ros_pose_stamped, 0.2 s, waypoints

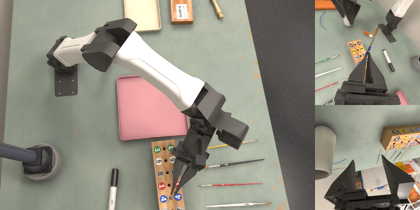R 343 -336 112, 36 27 -89, -27 95 18, 75. L 347 -119 156, -44 -74 -51, -86 50 1, 4. Camera 297 -194 937, 4 34 -94, 100 -9 0
right_pose: {position: {x: 0.3431, y: -0.3363, z: 0.1119}, orientation: {x: -0.114, y: 0.966, z: 0.118, w: 0.198}}
right_gripper: {position: 0.0750}
left_pose: {position: {x: 0.3467, y: -0.1193, z: 0.1555}, orientation: {x: 0.436, y: -0.753, z: 0.240, w: 0.431}}
left_gripper: {position: 0.0043}

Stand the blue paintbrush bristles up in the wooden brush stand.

left_pose: {position: {x: 0.3473, y: -0.1192, z: 0.1412}, orientation: {x: 0.432, y: -0.759, z: 0.235, w: 0.427}}
left_gripper: {position: 0.0000}
